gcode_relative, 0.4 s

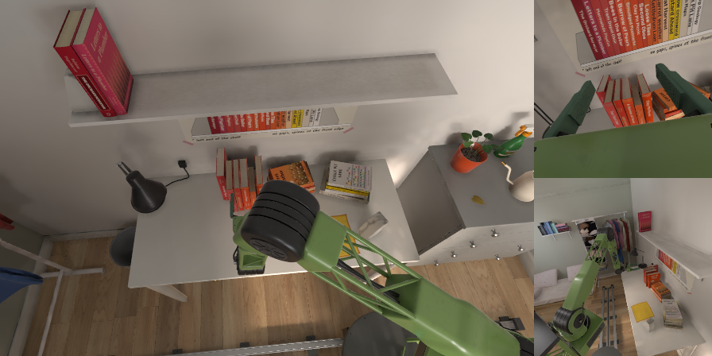R 898 -56 1110, 62 -78 0, -78 -62 0, 104. Base. Camera 549 298 2093, 29 -40 -87, -82 -57 -2

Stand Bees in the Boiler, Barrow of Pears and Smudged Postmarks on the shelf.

G91 G1 X5.1 Y4.8 Z-92.3 A0.0 B-0.1 C0.4 S103.6
